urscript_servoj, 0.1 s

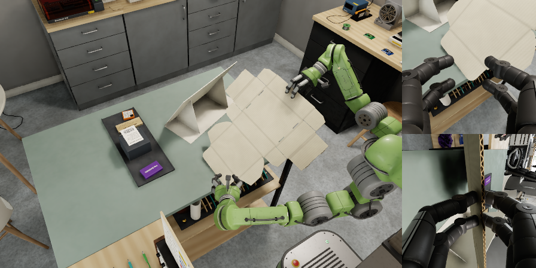R joints -5 24 60 46 112 -140 -1, 579 49 1169, 0 80 -60, 0 60 80, 0, tips 19 5 140, 18 18 143, -18 21 144, -18 8 140. L joints 68 -12 87 27 115 -136 55, 429 484 1019, 73 -50 -47, -57 -82 0, 39, tips 18 28 146, 18 -28 146, -18 -28 147, -18 28 146. Torso joints 703. Base. Camera -107 933 2075, 57 -34 -75, -51 -86 1
servoj([-0.0870, 0.4248, 1.0407, 0.7974, 1.9503, -2.4458, -0.0092]) # right
rq_move(255) # right
set_thumb([0.019, 0.005, 0.140]) # right
set_index([0.018, 0.018, 0.143]) # right
set_middle([-0.018, 0.021, 0.144]) # right
set_ring([-0.018, 0.008, 0.140]) # right
servoj([1.1922, -0.2079, 1.5115, 0.4634, 2.0028, -2.3669, 0.9568]) # left
rq_move(176) # left
set_thumb([0.018, 0.028, 0.146]) # left
set_index([0.018, -0.028, 0.146]) # left
set_middle([-0.018, -0.028, 0.147]) # left
set_ring([-0.018, 0.028, 0.146]) # left
set_torso([0.703])
set_base([0.000, 0.000, 0.0000])

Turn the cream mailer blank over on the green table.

servoj([-0.0105, 0.3440, 0.9968, 0.8399, 1.9916, -2.4195, -0.1204]) # right
set_thumb([0.019, 0.015, 0.134]) # right
set_index([0.017, -0.004, 0.133]) # right
set_middle([-0.019, -0.006, 0.131]) # right
set_ring([-0.018, 0.027, 0.126]) # right
servoj([1.1923, -0.2093, 1.5215, 0.4557, 2.0034, -2.3665, 0.9570]) # left
rq_move(175) # left
set_middle([-0.018, -0.027, 0.147]) # left
set_torso([0.701])
set_base([0.000, 0.000, -0.0001])
